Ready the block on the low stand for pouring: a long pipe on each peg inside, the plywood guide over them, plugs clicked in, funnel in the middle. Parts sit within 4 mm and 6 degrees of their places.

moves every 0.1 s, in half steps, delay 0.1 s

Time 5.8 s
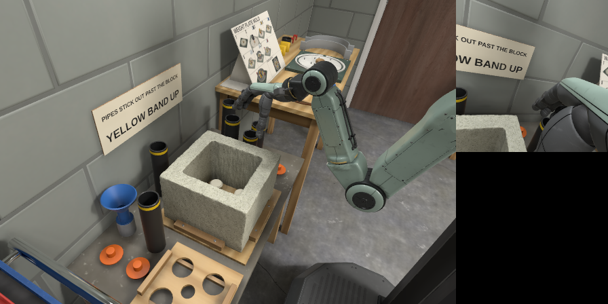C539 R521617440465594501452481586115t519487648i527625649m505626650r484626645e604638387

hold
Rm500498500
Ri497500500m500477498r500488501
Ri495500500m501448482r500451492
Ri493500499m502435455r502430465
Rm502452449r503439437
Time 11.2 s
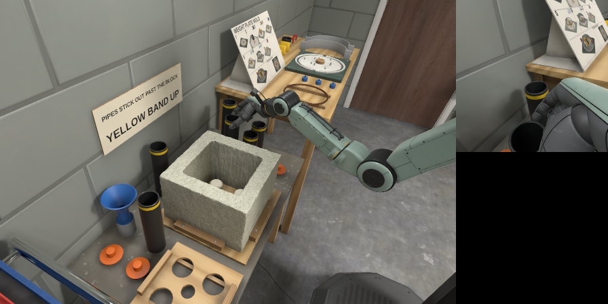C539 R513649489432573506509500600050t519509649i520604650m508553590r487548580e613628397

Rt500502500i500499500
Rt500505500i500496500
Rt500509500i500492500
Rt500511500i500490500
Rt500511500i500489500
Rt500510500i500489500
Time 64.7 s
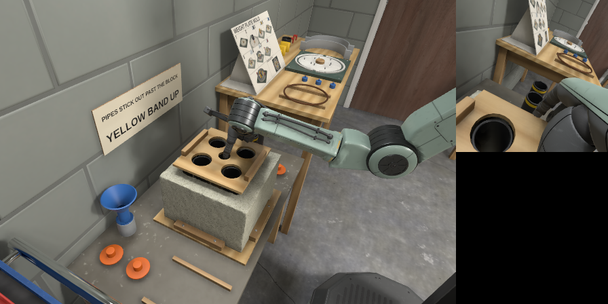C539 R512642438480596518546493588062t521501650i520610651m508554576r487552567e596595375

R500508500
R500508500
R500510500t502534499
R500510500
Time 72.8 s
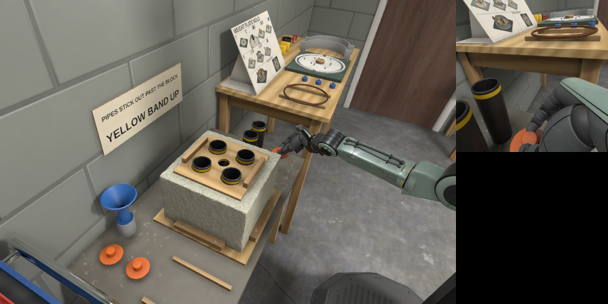C539 R562665471441577524538500592007t519538648i521575650m508553578r487550570e645612365

R458408458500506500500
R453414451500506500500
R447420447t505533487r500501499
R443428442501504502500
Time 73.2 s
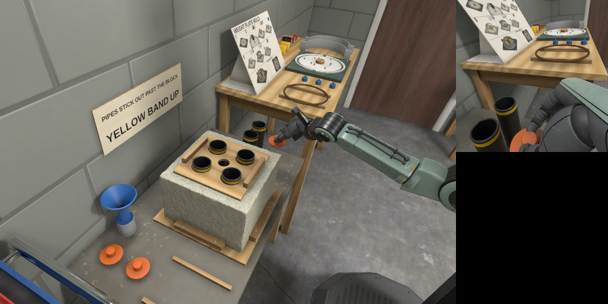C539 R552645461443577528543500590007t519538648i521575650m508554576r487550568e643612365

R439436437501504502500
R434446432500502500500
R430460427500502500500
R428474423
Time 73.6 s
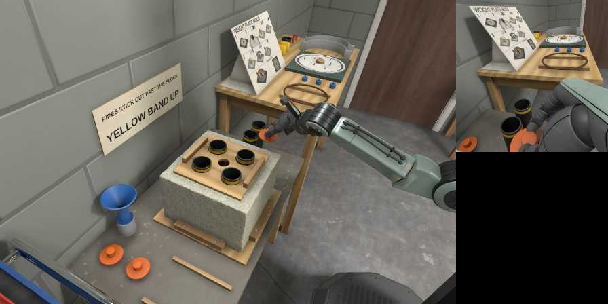C539 R537632445443577530546500589007t519538648i521575650m508554576r487551567e636611366

R431488425
R436498432
R456508452
R473512471
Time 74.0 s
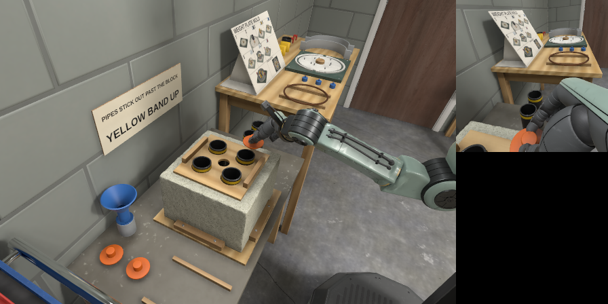C539 R525630431443577530546499589007t519538648i521575650m508554576r487551567e627610365

R487508488498500501500
hold
hold
hold
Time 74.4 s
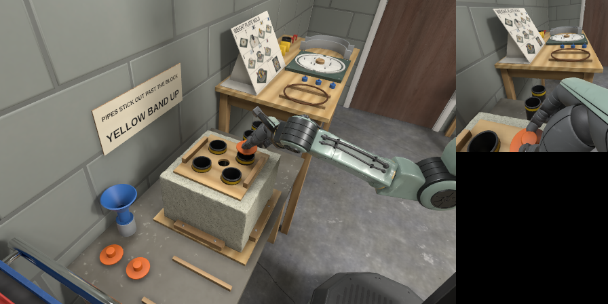C539 R523632429443577530546500589007t519538648i521575650m508554576r487551567e626609365

R502514499496500501500
R502528499494500502500
R503534501
R501532502t506533487
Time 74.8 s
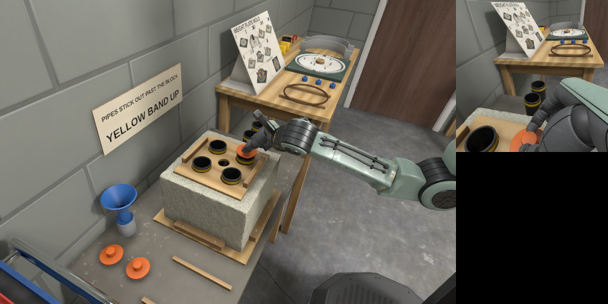C539 R523638429443577528546503589007t519538648i521575650m508554576r487551567e627610365

R500530500
R502532499
R502542499
R500548500497500497500t503533486
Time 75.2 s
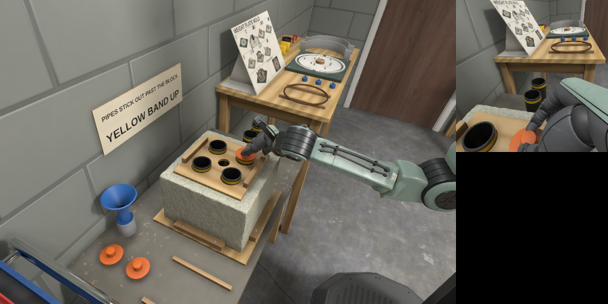C539 R523639428441575529546502589007t523538648i522575649m508554576r487551567e628610365

R500548500
R498540501
R498528501
R498514501
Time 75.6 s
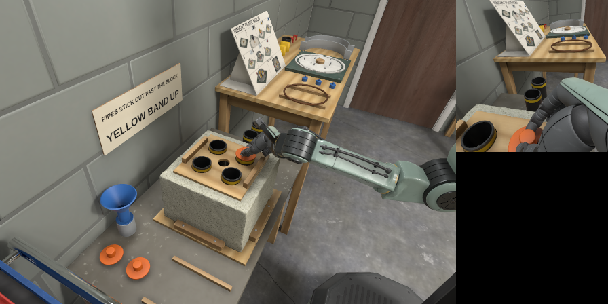C539 R523640428441575529546503589008t524537648i523574649m508554576r487551567e628610365

R498502501
R500494500t500526491i503476491
R500492500t501509498i501492498
Rt502500500i501500500
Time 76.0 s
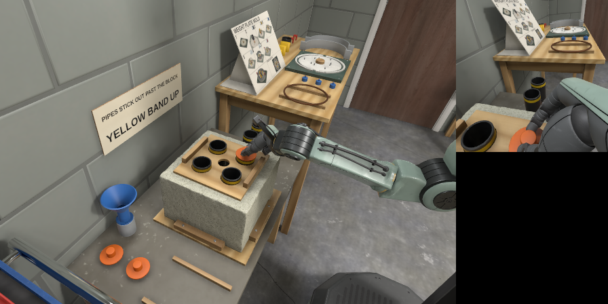C539 R523639429442577527546503589008t521537648i521575650m508554576r487551567e628610365

Rt502499500i501500500
Ri501500500
Rt501500499i500500499
Rt501498499i500502499
Rt501497499i500503499
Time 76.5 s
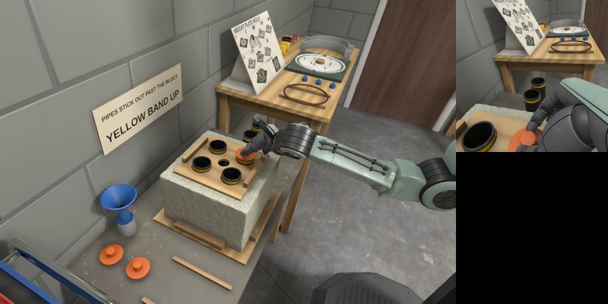C539 R523639429442577527546503589012t523534648i522577649m508554576r487551567e627610365

Rt501497500
Rt500499500i500500501
Rt498499501i499500501m500499506r500498505
Rt497499501i498501501m500499507r500499506
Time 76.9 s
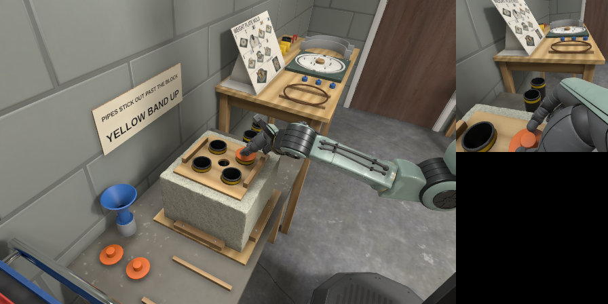C539 R523638429442577527546503589016t523531648i522579650m508553577r487551568e627610365

Rt497499501i498502500m500500507r500499506
R500498500t498498500i499504500m499500507r500499507
R506480498t499497500i499504500m499500506r500499506
R508460493m500499504r500499505
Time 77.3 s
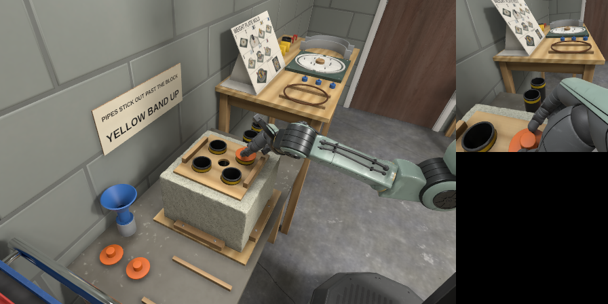C539 R523637428442577527546503589019t520529648i520583650m508552587r487549577e628610365

R509444482500498500500m500500503
R505436466500494500500
R493444443502488499500
R479460423502484499500
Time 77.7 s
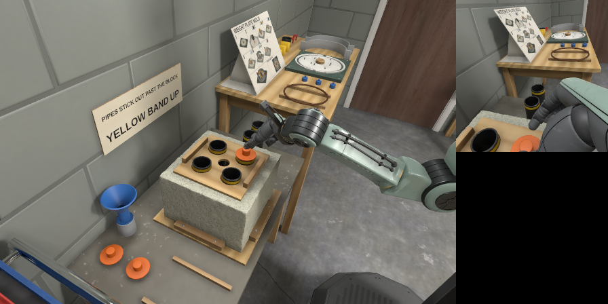C539 R524624421441577525542503591021t520528649i520585650m508552589r487548579e628610364

R468480409500478500500
R462496405500472500500
R459512408502472499500
R458522411500472500500
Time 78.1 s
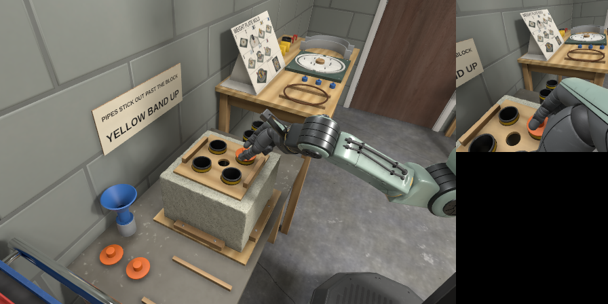C539 R516622400438577515525501597022t520528649i520585650m508552589r487548579e628610360

R456532412500472500500
R456536412501472502500
R457538413501474502500
R457538413500476500500
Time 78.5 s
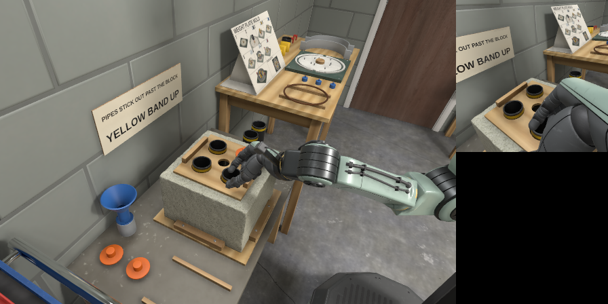C539 R506629380436577503505500600022t520528649i520585650m508552589r487548579e627610357

R456536412500476500500
R454536412498478501500
R455538414498480501500
R457536413500484500500
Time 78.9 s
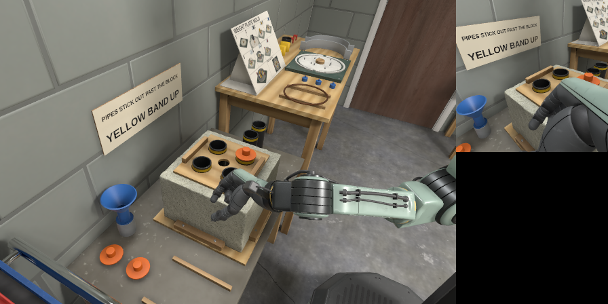C539 R496638360436577493489500599022t520528649i520585650m508552589r487548579e623608354

R457534415500488500500
R459532419498492501500
R469526437498494501500
R478518457
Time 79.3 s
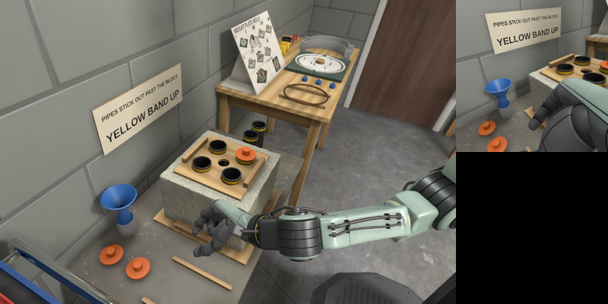C539 R488644343437577489483500599022t520528649i520585650m508552589r487548579e614605348

R490510478
hold
R501500502
hold
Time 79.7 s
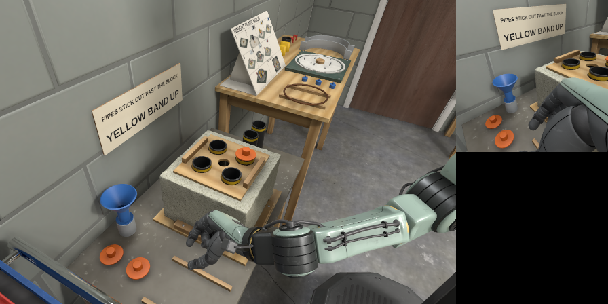C539 R487646340437577489482500598022t520528649i520585650m508552589r487548579e612604346

hold
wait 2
R501502502
hold
hold
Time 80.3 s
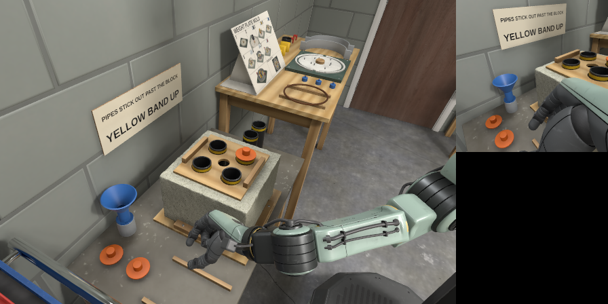C539 R487646341437577488482500598022t520528649i520585650m508552589r487548579e612604347

hold
B503500500
B512500500
B525500500
B537500500
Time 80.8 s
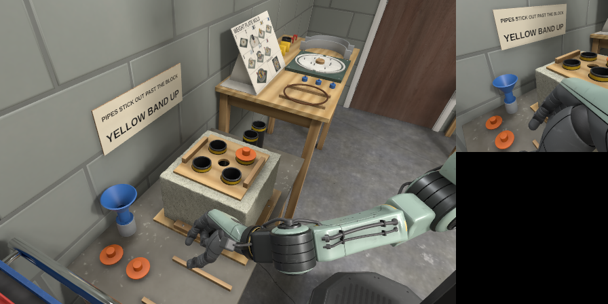C539 R484645342436576489482500598022t520528649i520585650m508552589r487548579e608604349

B546500500
B551500500
B553500500
B550500500
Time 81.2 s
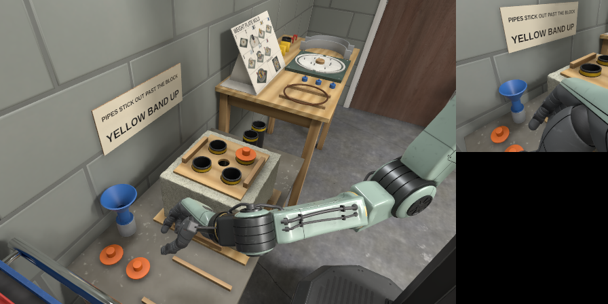C539 R465646352437577488482500598022t520528649i520585650m508552589r487548579e588604359

B544500500
B535500500
B523500500
B510500499
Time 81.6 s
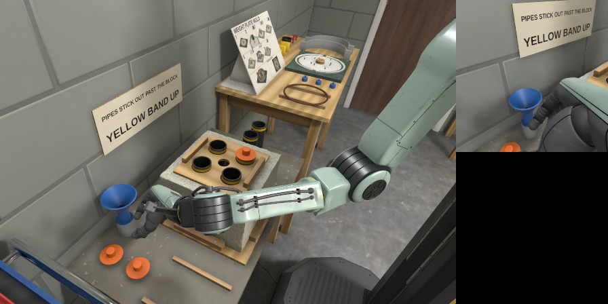C539 R449646360437577488482501598022t520528649i520585650m508552589r487548579e574604366

hold
hold
hold
hold
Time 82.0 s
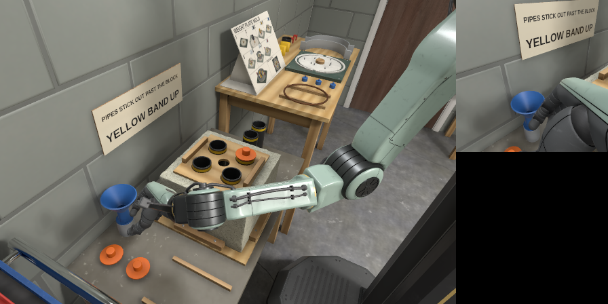C539 R449646361437576489482500598022t520528649i520585650m508552589r487548579e574604367

hold
R500506500
R502516499e500518500
R502528499e500534500
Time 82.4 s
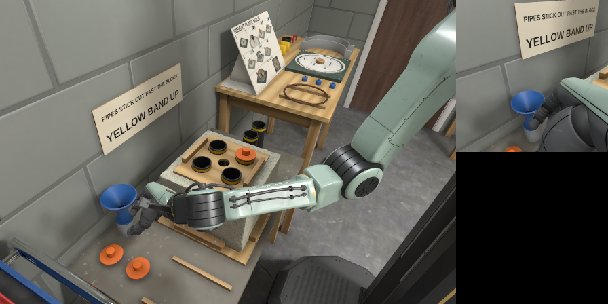C539 R448648361437577489482500598022t520528649i520585650m508552589r487548579e574605367

R500542500e500542500
R498550501e500542500
R500552500e500542500
R500544500e500540500
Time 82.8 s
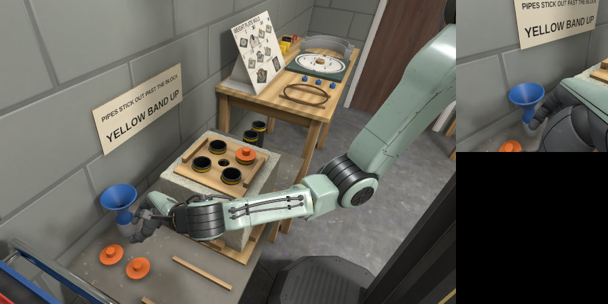C539 R448657361437577489482500598022t520528649i520585650m508552589r487548579e574615367

R500540500e500540500
R500540500e500540500
R500538500e500540500
R500536500e500540500
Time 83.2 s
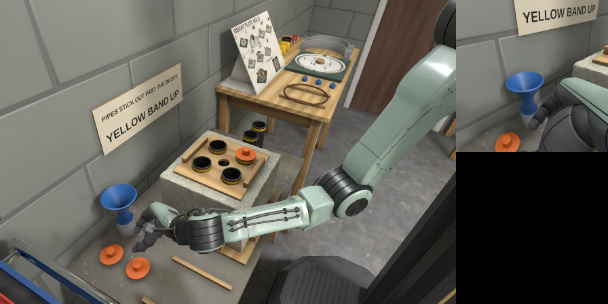C539 R448667361437577489482500598022t520528649i520585650m508552589r487548579e574624367

R500540500e500540500
R500540500e500540500
R500538500e500540500
R500538500e500540500
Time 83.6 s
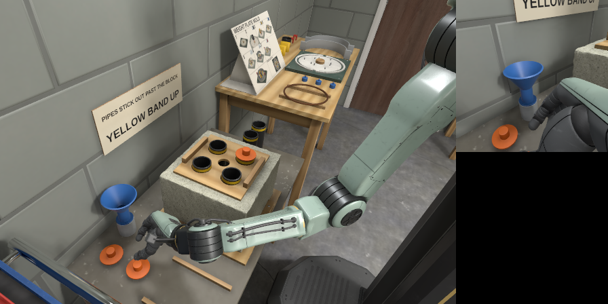C539 R448676361437577488482500598022t520528649i520585650m508552589r487548579e574632367

R501538502e500540500
R501534502e500540500
R500524500e500536500
hold
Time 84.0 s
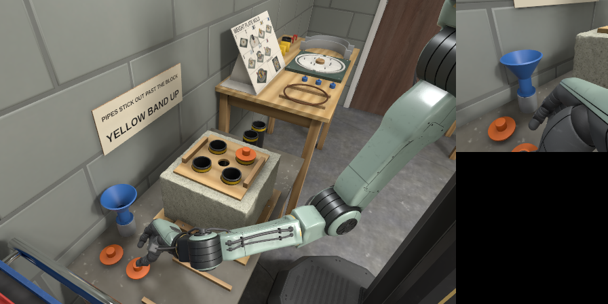C539 R448683361437577488482500598022t520528649i520585650m508552589r487548579e574641367

hold
hold
hold
hold
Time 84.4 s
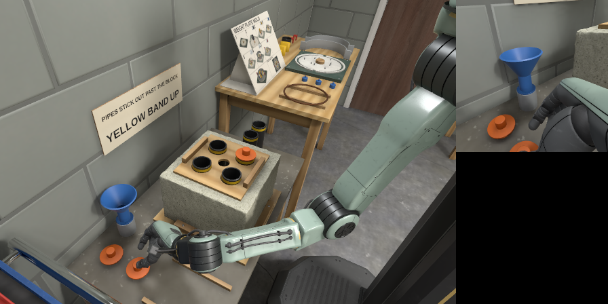C539 R448683361437577488482500598022t520528649i520585650m508552589r487548579e574641367

R495516498
R492532496
R490538495
R488536496
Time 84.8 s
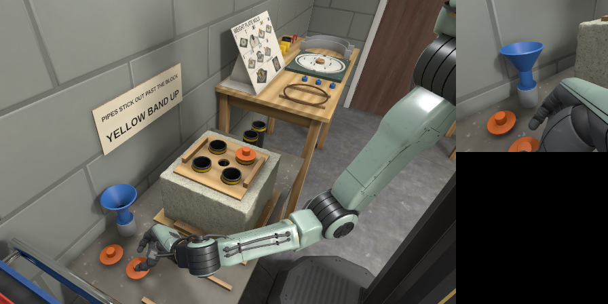C539 R446690360437577489482500598022t520528649i520585650m508552589r487548579e572641366

R490530497
R496526499
R498514501
hold
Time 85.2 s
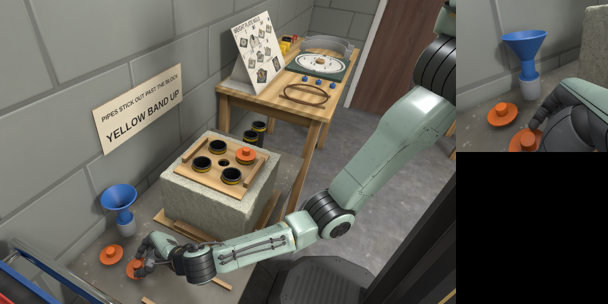C539 R445694360437577489482500598022t520528649i520585650m508552589r487548579e570639365

R500500500
Rt499503500i500497500
Rt500507500i501493500
Rt500510500i501490500
Rt500511500i501489500
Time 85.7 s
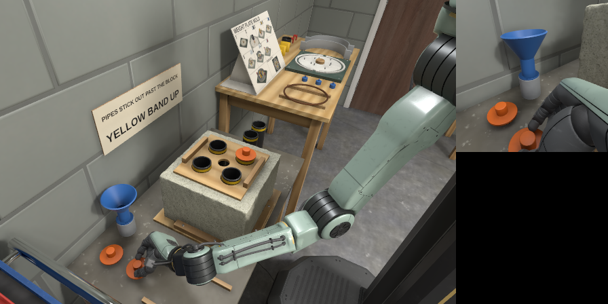C539 R445694360437577488482500598013t520534649i521579650m508552589r487548579e570639365

Rt500502499i500497499
Rt501513496i502486495m500500498r500500498
Rt503526490i505474489m500500496r500500496
Rt504533487i506469487
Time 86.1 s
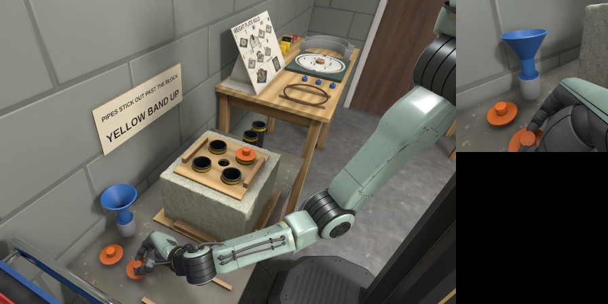C539 R445694360437577488482500598008t520537648i522575649m508552587r487549577e570639365

R500488500m500500496r500500496
R500468500t504532487i506469487m500500496r500500497
R501442504m500500496r500500497
R505418507m500500496r500501497
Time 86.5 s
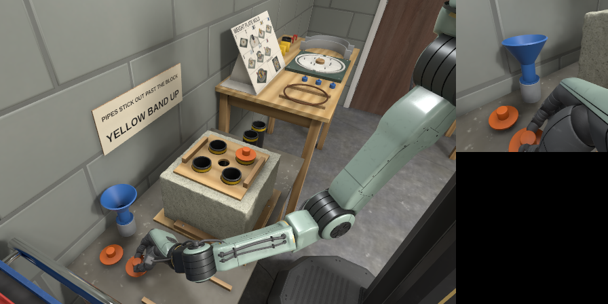C539 R445685360437577488482500598007t520538648i521575649m508553582r487549573e571640366

R509406514
R514402521m500500496r500501497
R520402527
R525406536m500500497r500501497
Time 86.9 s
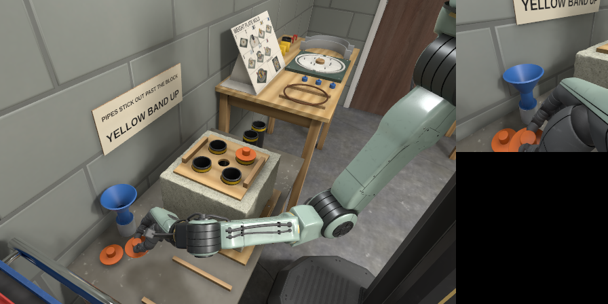C539 R449663365437577488482500598007t520538648i521575649m508553578r487550570e574641368

R531412544m500501498
R536416553
R542424559t503531488m500501499r499501499
R546430564
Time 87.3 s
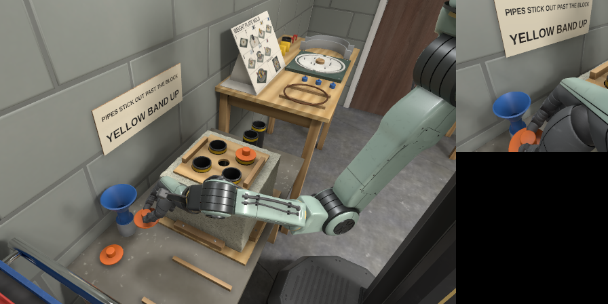C539 R458646377437577488482501598008t520538648i521575649m508554576r486551568e577643371

R547436568
R551442571
R554452574
R558460579
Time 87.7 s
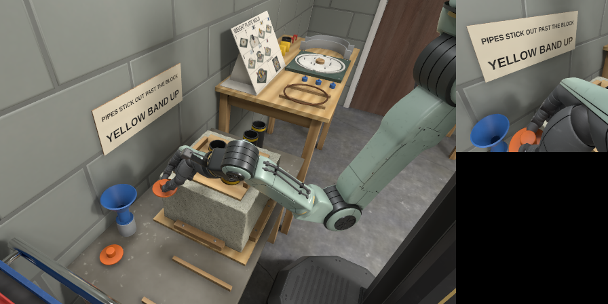C539 R468634391437576488482501598008t520538648i521575649m508554576r486551567e581645376

R559472583
R559480583
R560492579
R556502574
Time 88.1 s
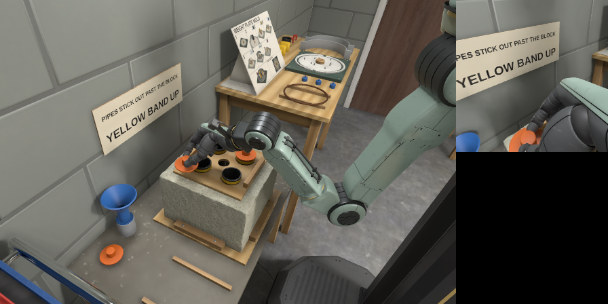C539 R481630409437577488482501598008t520538648i521575649m508554576r486551567e589647382

R543508557
R528510537
R513510519
hold
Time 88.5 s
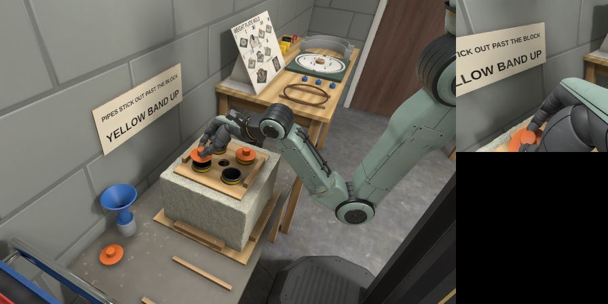C539 R488632418437576488482501598008t520538648i521575649m508554576r486551567e596648383

R500502500502502499500
hold
hold
R500514500497500499500
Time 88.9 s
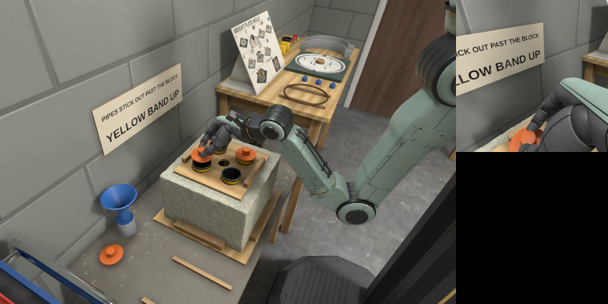C539 R488632418437577489483500599008t520538648i521575649m508554576r486551567e596648383

R498530501
R501534502497500499500
R501532502
R500530500
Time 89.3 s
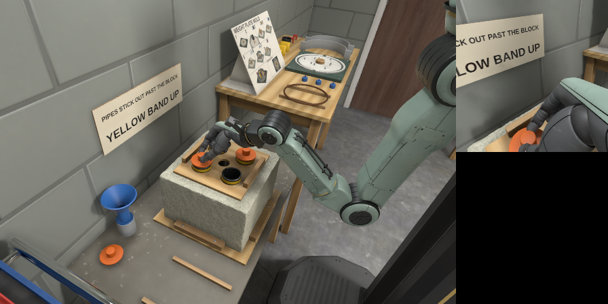C539 R488639418437577488483502598008t520538648i521575649m508554576r486551567e600649383

R502532499
R500544500
R498550501
R496548499
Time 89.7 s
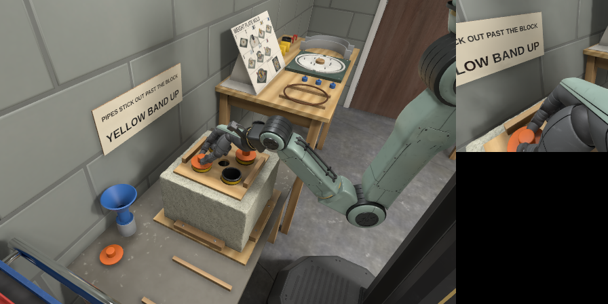C539 R488640418435575488482500598008t523537648i521574649m508554576r486551567e603649382

R496544499
R496532499
R496518499
R496506499
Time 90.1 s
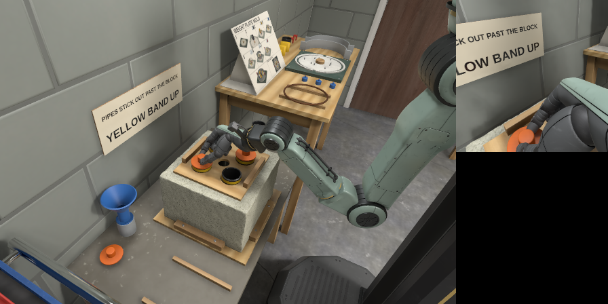C539 R488640418436576488482501598008t523537648i521574649m508554576r486551567e602649382

R496498499t500525491i504476491
R497498499t500508498i501491498
Rt501500500i500499500
R500500500t501499500i500500499
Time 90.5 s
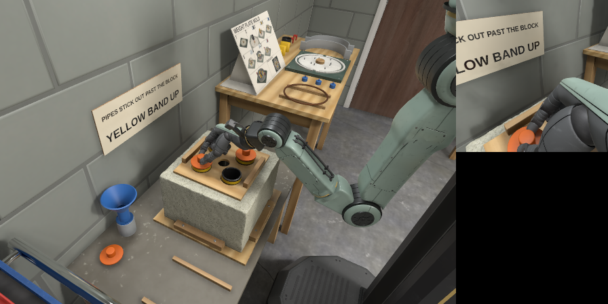C539 R488639418437577488483502598010t522536648i521576650m508554576r486551567e600649382

Rt501499500
Ri500500499
Rt501498500i500502500
Rt501497499i499503500
hold
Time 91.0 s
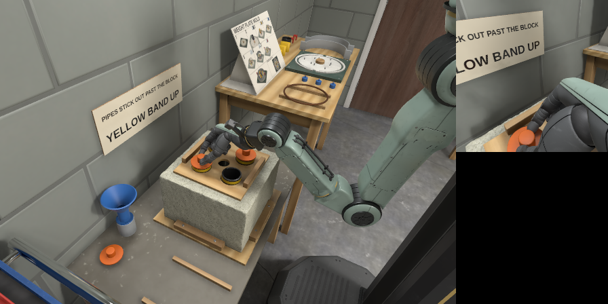C539 R488639418438577488483502598013t523534648i521578649m508554576r486551567e600649382

Rt500498500i500501500m500499503r500499502
Rt498499501i500501501m500499507r500499506
Rt497499501i500501501m500498509
Ri500502501m500500507r501499507
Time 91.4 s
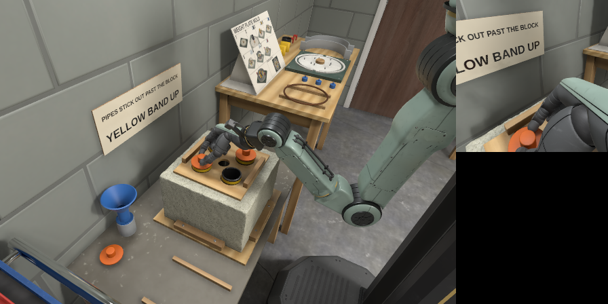C539 R488639418437577488483502598016t522531648i520580650m508553581r486550571e600649382

R500496500t498498500i499503500m500501504r501499506
R504480501t499497500i499504500m500500503r501499505
R509460501m500500503r500499503
R510446492r500499502
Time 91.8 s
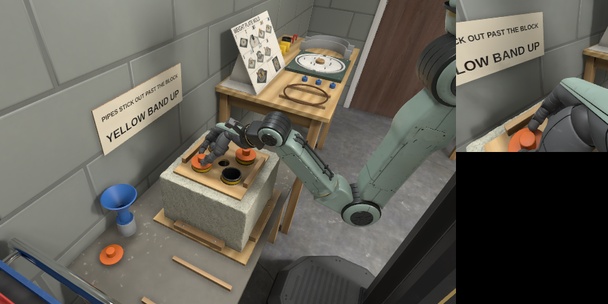C539 R489635418437577488483502598021t520528648i520584650m508552587r487549578e598649383

R505440479m500500502
R493454458
R479474435
R467496418
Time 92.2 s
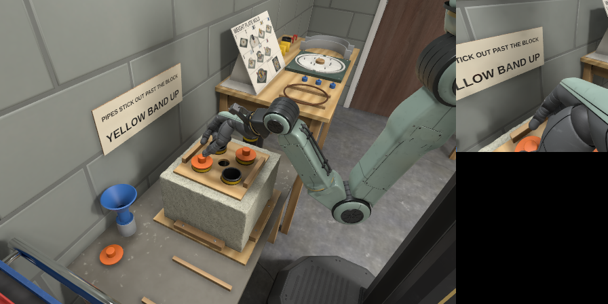C539 R489625411437577488483502599022t520528648i520585650m508552589r487548580e589647382

R459510408501498497500
R455518408
R451522411
R448528414499500498500
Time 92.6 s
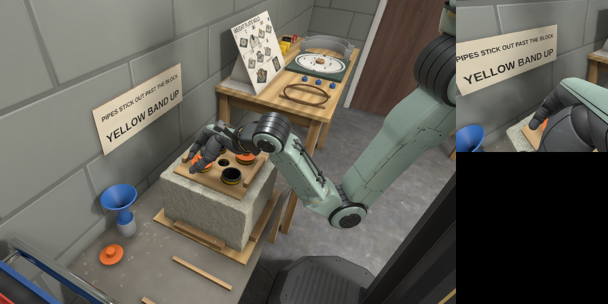C539 R479628392438578488483501598022t520528648i520585650m508552589r487548580e584646376

R445534418
R440540426
R436548434500498500500
R436556444501498497500
